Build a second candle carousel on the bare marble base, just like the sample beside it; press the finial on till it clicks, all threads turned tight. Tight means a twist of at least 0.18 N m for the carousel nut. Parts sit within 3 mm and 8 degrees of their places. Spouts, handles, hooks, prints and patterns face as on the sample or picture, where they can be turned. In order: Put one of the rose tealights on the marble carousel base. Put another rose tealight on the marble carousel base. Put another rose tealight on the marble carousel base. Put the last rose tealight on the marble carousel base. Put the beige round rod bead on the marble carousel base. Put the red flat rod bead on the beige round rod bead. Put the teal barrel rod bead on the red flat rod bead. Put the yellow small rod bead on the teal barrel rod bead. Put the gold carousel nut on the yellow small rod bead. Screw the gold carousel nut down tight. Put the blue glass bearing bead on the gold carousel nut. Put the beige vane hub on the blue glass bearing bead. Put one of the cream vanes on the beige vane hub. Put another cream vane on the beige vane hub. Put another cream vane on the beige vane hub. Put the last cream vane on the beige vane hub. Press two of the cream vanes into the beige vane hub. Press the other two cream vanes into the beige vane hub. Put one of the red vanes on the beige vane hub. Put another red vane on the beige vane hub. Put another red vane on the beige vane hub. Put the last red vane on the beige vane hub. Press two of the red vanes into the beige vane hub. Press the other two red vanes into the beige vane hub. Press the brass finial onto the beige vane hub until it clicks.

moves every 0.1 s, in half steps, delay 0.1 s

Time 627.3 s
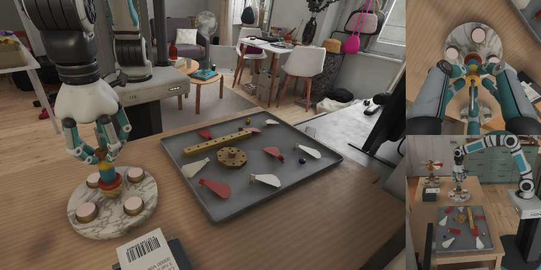C534 R449567336500600500537500407033t500475646i523493646m515520647r486520646l477492646e435471432

R498498500500398498500
R500498502500396498500
R500498502500396500500
R500500502500398500500
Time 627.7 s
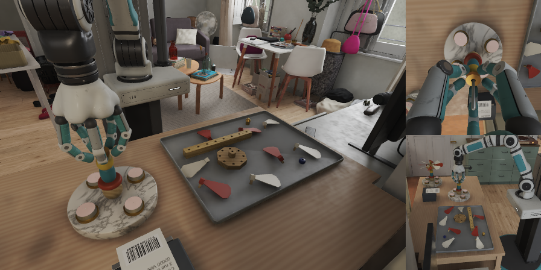C534 R449567336500600500592500461033t500475646i523493646m515520647r486520646l477492646e435472431

R500500502500398500500
R498498502500396500500
R498498502500396500500
R500498502500398500500
